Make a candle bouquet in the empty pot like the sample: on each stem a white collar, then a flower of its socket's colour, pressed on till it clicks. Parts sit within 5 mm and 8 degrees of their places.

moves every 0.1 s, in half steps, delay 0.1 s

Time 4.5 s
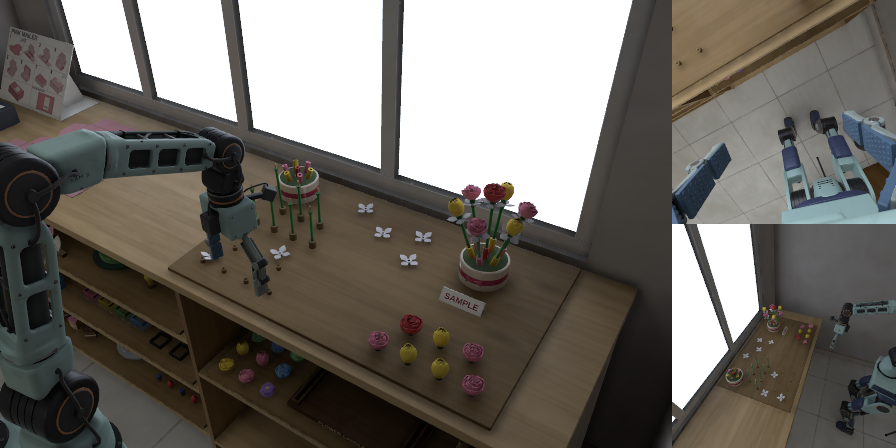C537 R448707483500600499567499426138e396609419

hold
R500494500
R500480500e500482500
R500464500e500464500
R500458500e500456500
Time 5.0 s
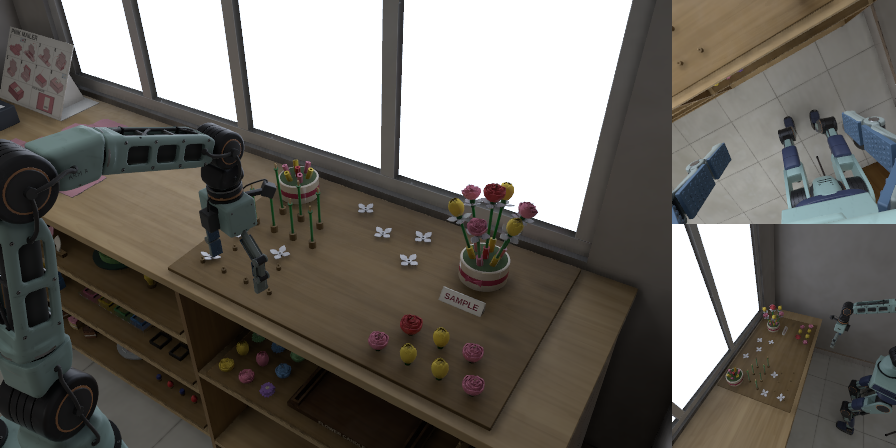C537 R448701483500600499567499426138e396605419

R500464500e501458503
R500474500e501470503
hold
hold
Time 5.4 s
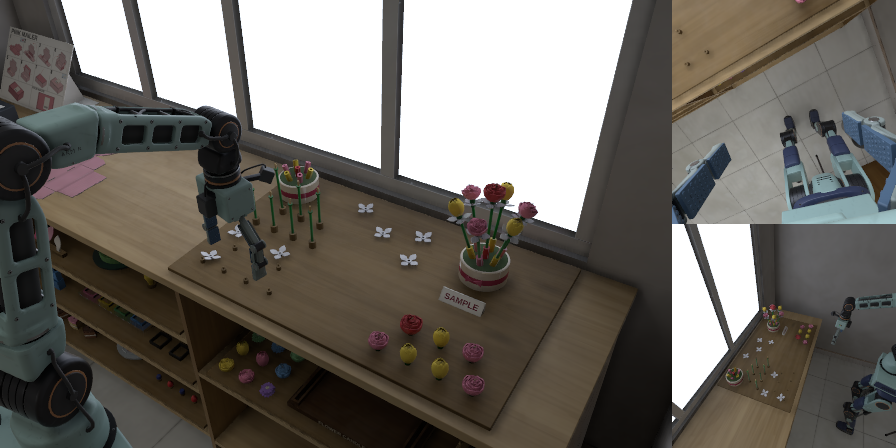C537 R448697483500600499567499426138e396599419

hold
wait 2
B501501500
B503503502
B507508504
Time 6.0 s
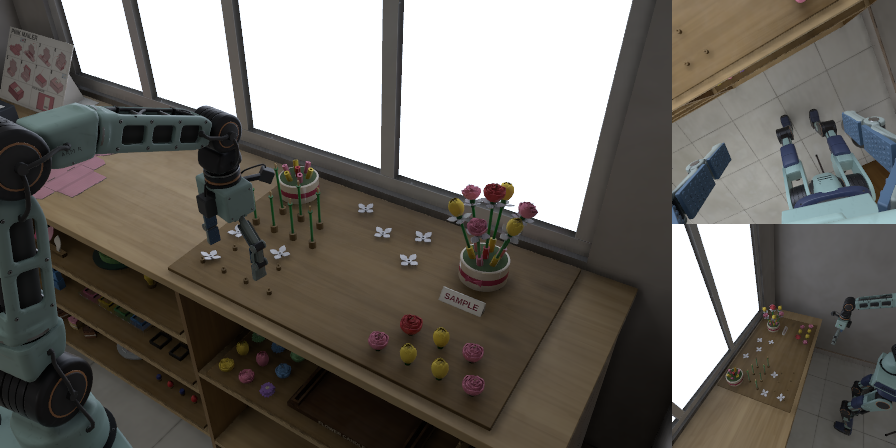C537 R448697484500600499567499426138e396599420

B512513507
B517517509
B521521511
B524525512
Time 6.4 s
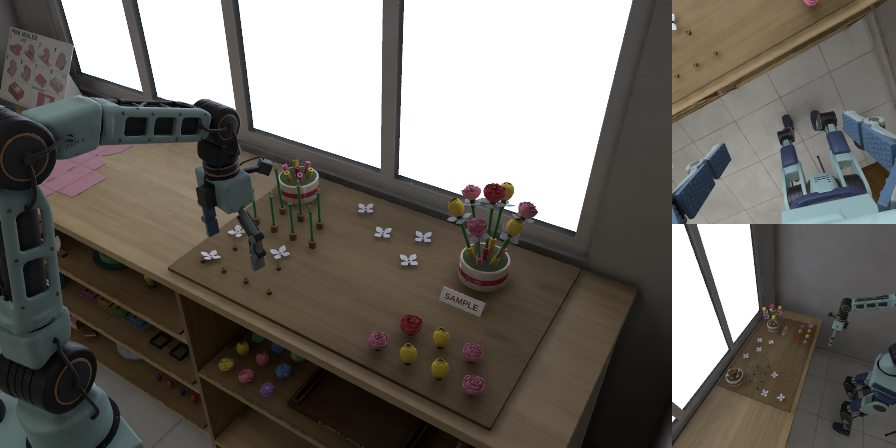C537 R446697495500600499569499427138e395599430

B527529514
B529531516
B532533518
B533535518
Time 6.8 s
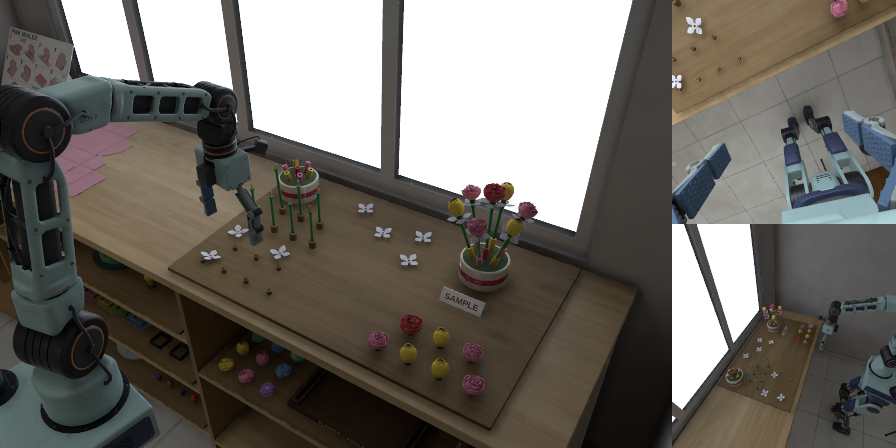C537 R442697517500600499572499431138e394599449

B534536518
B535537519
B535537519
B535538519
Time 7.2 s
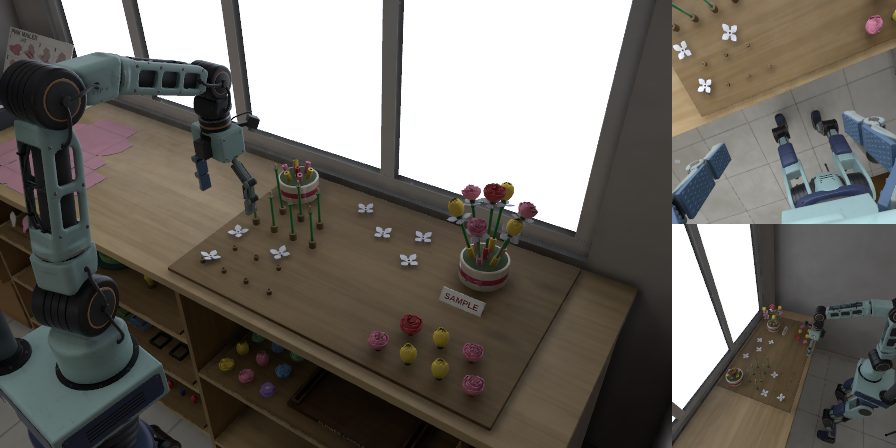C537 R436697540500600499576499435138e391599473

B533536518
B532535518
B530532517
B528529515
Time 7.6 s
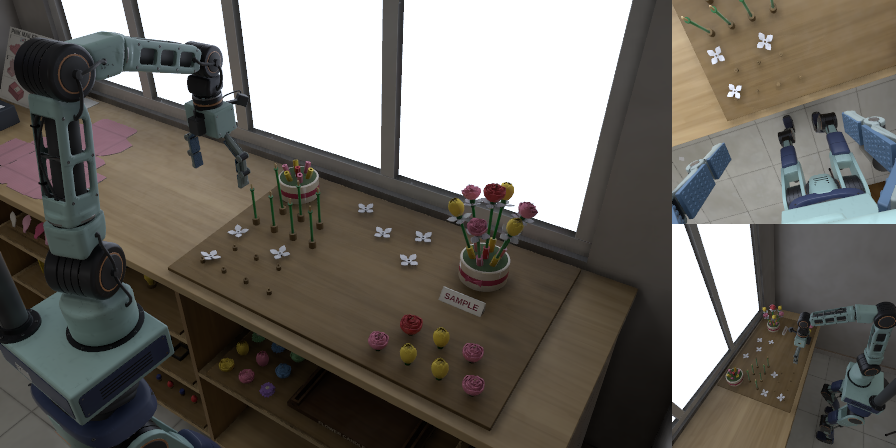C537 R428697564500600499579499439138e388599494

B525526513
B522523512
B518519510
B514514507
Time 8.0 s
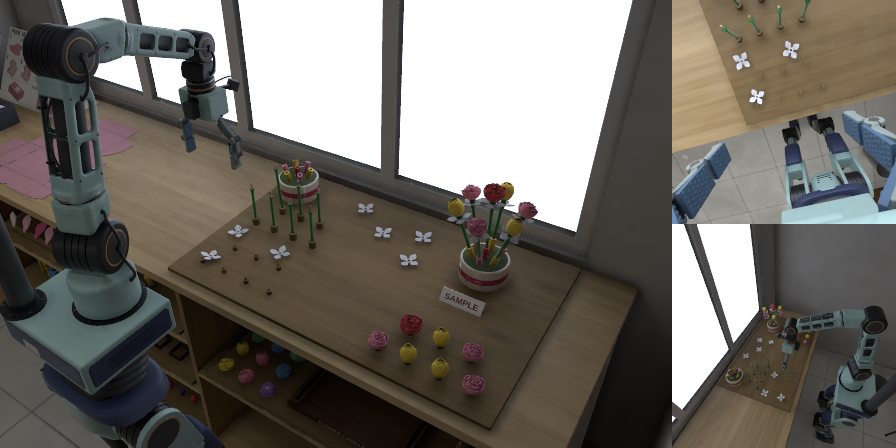C537 R422697581500600499582499442138e384599508

B509509504
B504504502
hold
hold
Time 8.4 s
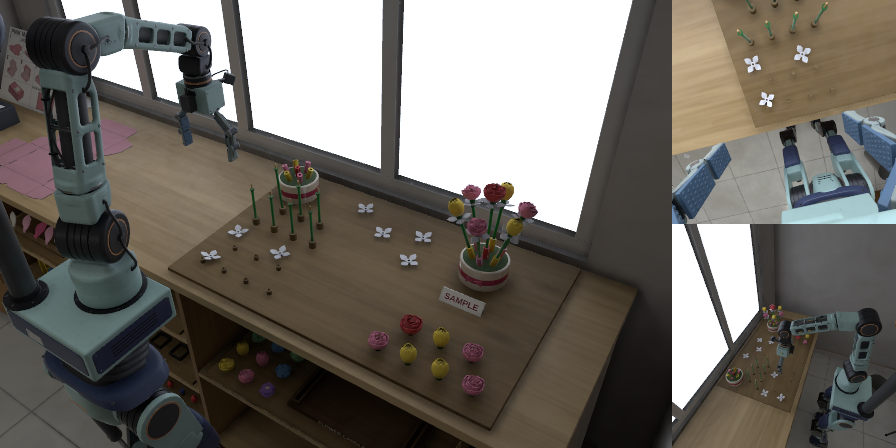C537 R420697587500600499582499443138e384599512

hold
hold
R513508505501502498500
R529516509503502497460
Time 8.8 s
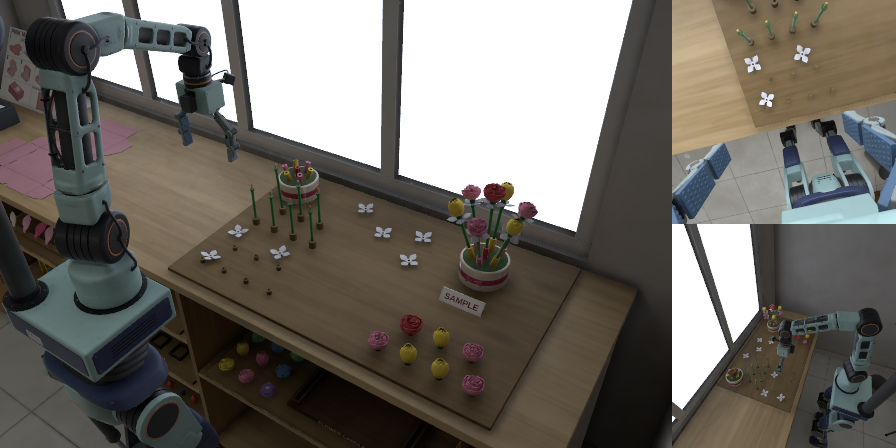C537 R420697586500600499582499443138e384600512

R553530514504504495460
R571542516507506494460
R583550519507508494460
R589552519507510492463
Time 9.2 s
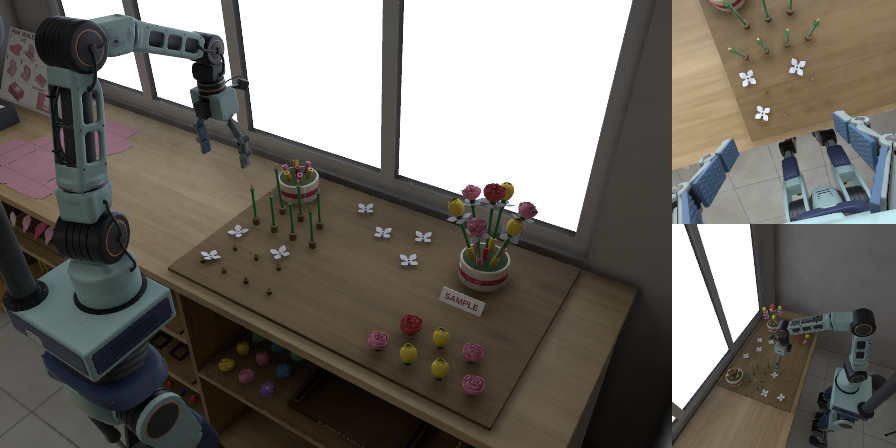C537 R435706590504600503579499439101e388602520

R589554519508510490500
R590556517510510491500
R590556517510508491500
R588554516508508490500
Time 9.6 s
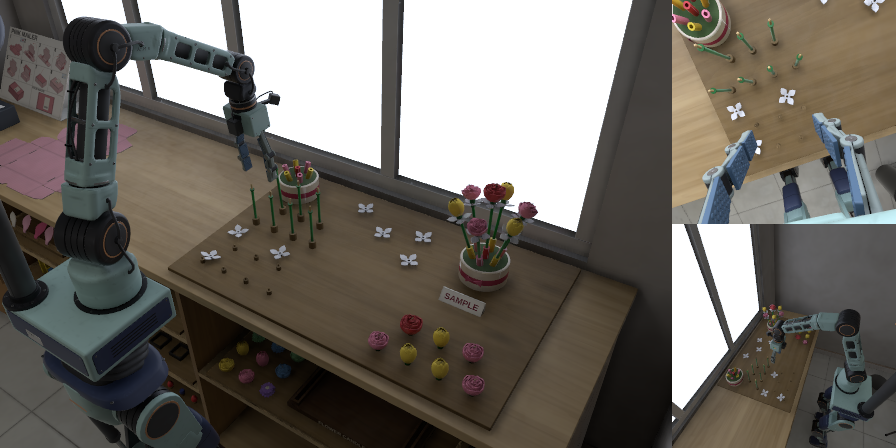C537 R454718594510599508575498434078e396607531

R590554517508510490500
R589556519510510491500
R587556518510508491500
R587556518508508490500
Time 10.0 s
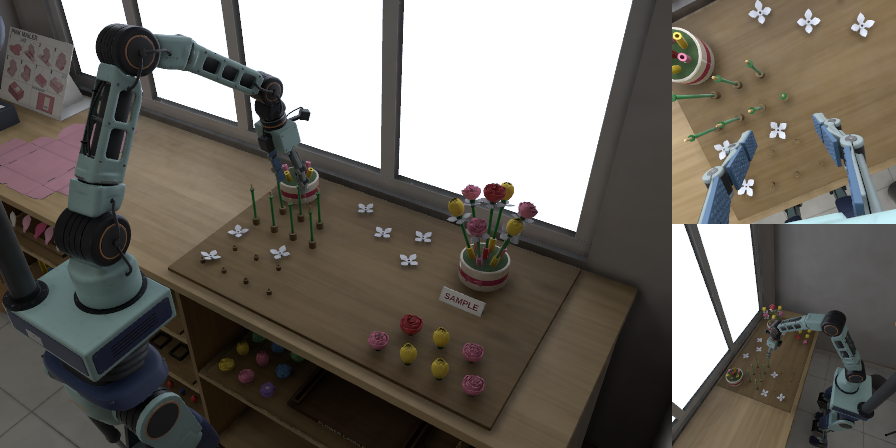C537 R474730598516598513570498428078e406615540

R587556518508508490500
R584556521510508491500
R586558522510510491500
R585558524509510488500
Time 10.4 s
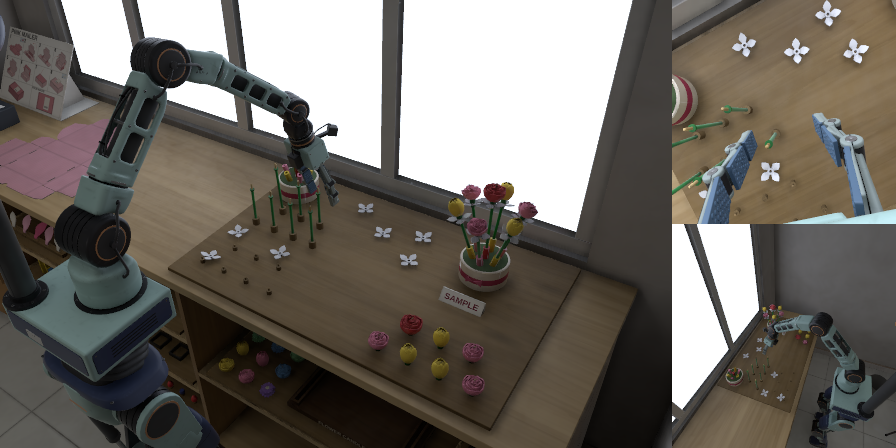C537 R493743603523596517564498424078e419626548

R583556523508508490500
R583556525510508491500
R584560528510508491500
R580560531508508490500
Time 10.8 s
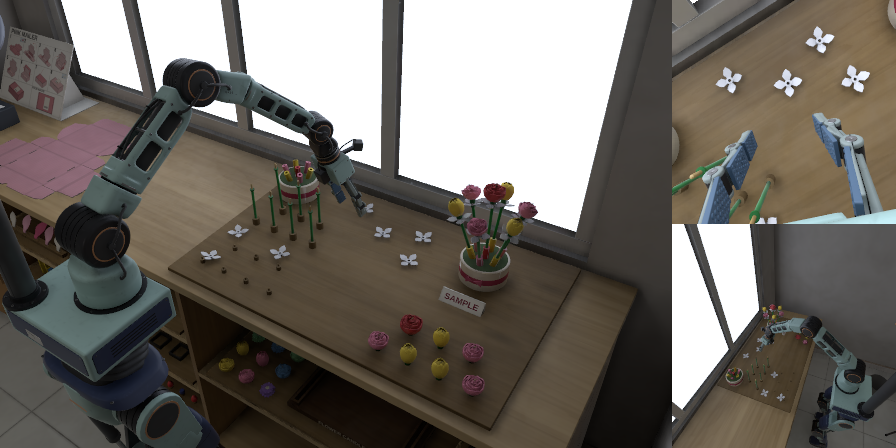C537 R509754607530593521560499420078e430641553

R568558530507508492500
R558556526507506492500
R540544519505504493500
R521530512503502497500
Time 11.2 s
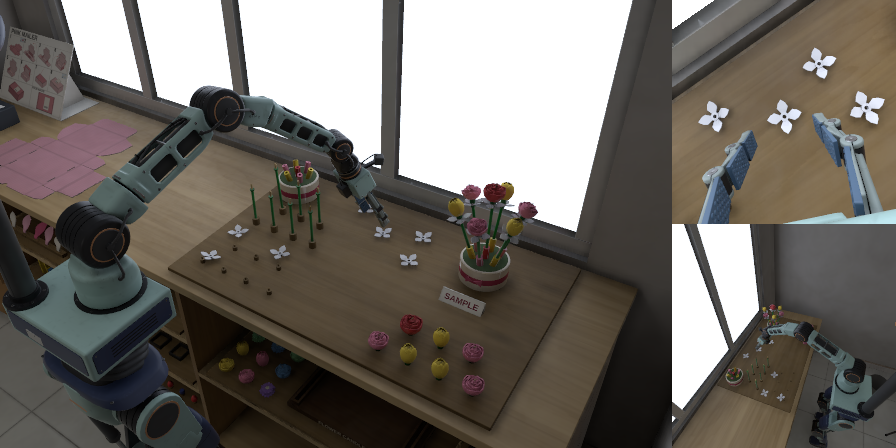C537 R523767613535591523556499417078e437657556

R506512507
hold
hold
R500508504
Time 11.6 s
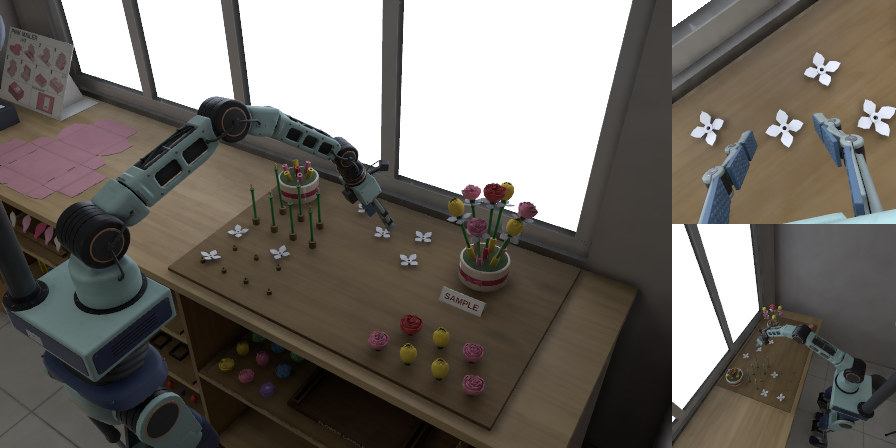C537 R525770614536590523555500417078e438659557

R502518505
R504528506
R507534509
R508536507502502501500
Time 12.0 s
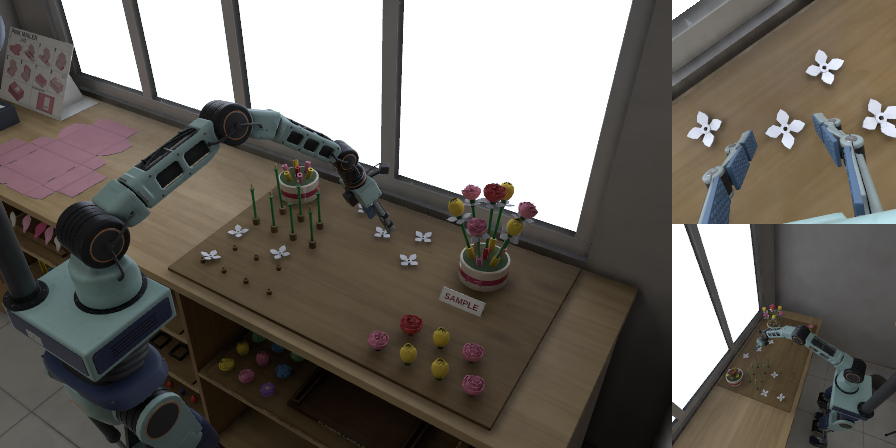C537 R526774615536590523555500417078e439664558

R508532507
R507522505
R503514503
hold
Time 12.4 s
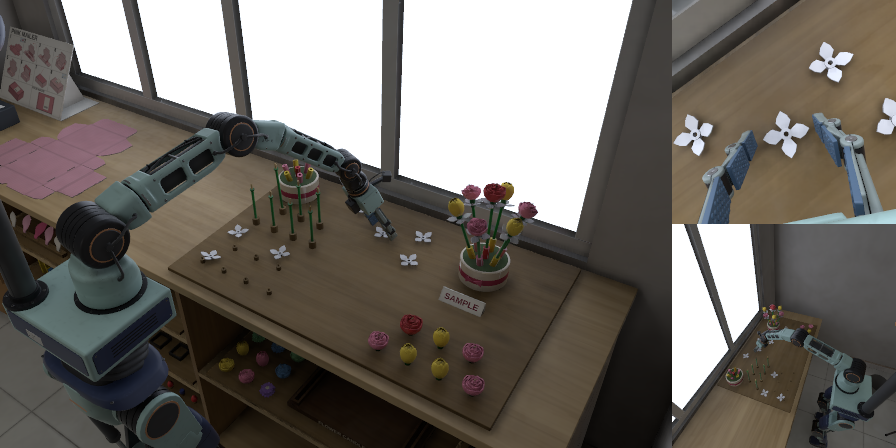C537 R527780616536590524554500416078e441670558

hold
R500500500501500498482
hold
hold
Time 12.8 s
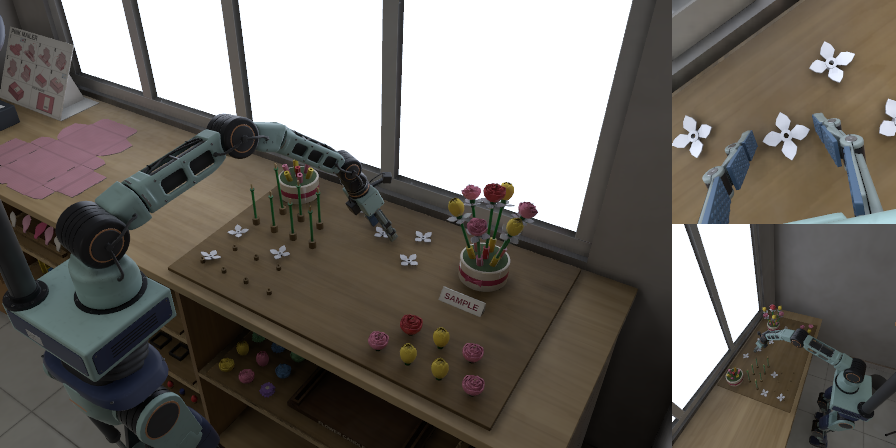C537 R527781616536590524554500416071e441670558

R500500500
hold
hold
R500492500499500502496
R500482500
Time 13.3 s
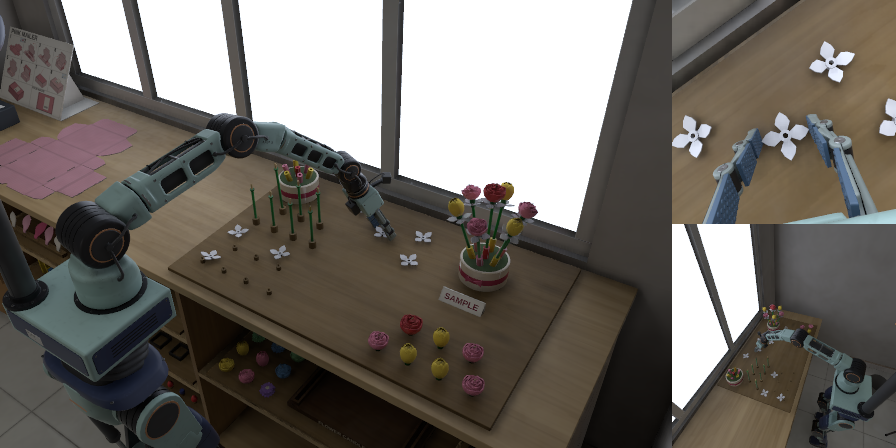C537 R527780616536590524554500416062e441670558

R496466500500498500500
R487452501
R474436507500498500500
R460430510500496500500
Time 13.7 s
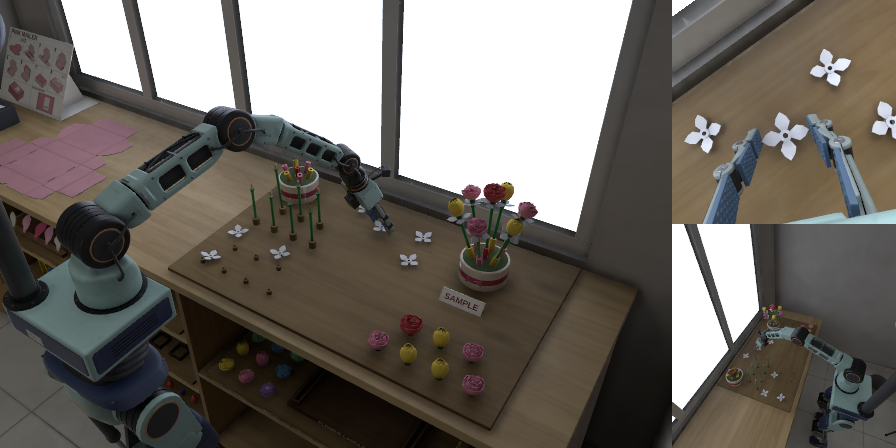C537 R525772617536590525555501417062e438660557

R446426512500494500500
R437426514499492502500
R430430516497492501500
R425434517499492502500
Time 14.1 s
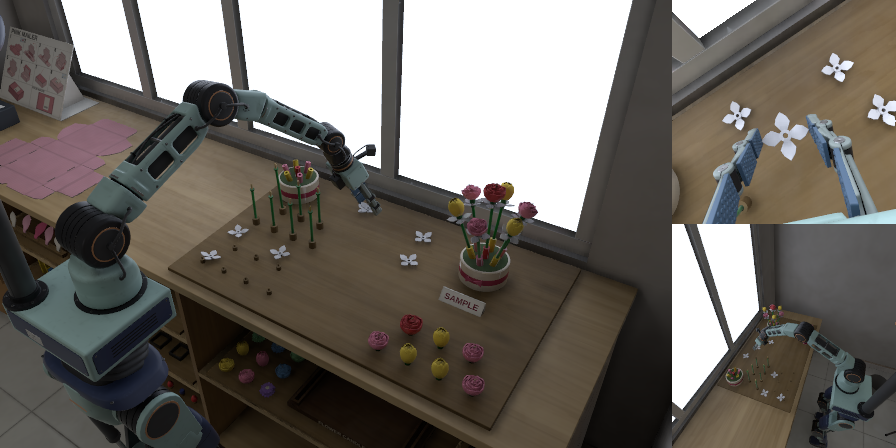C537 R511754620535590527560500420062e428643556

R423438518499494502500
R420444519499494502500
R418454520499492502500
R418464518499492502500
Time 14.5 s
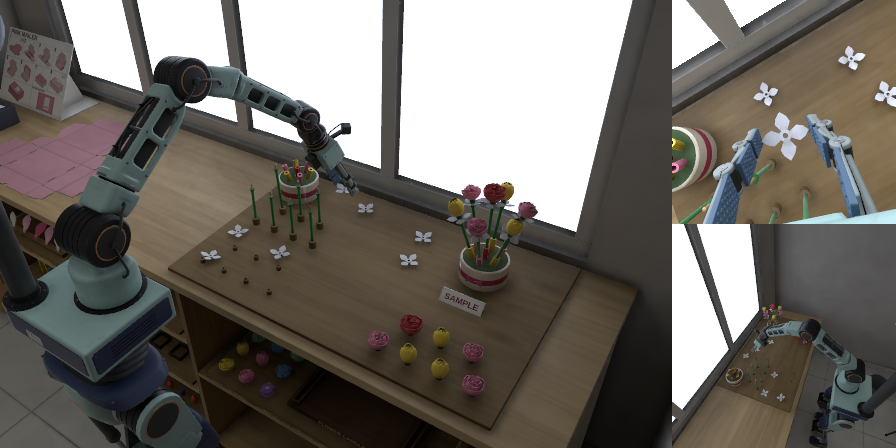C537 R495743623533590528564501423062e416631554

R432484515
R448504512499496502500
R469516508
R489516502
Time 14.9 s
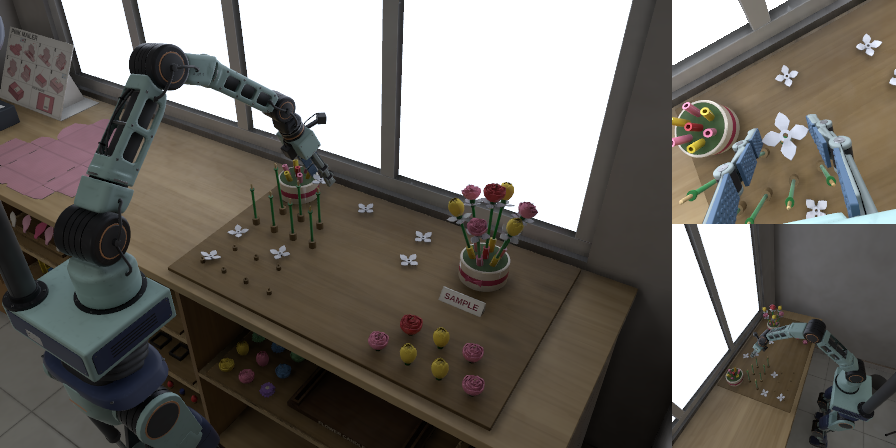C537 R482741626531590529567501425062e409627554

R497510501500500500500
hold
hold
R500500500
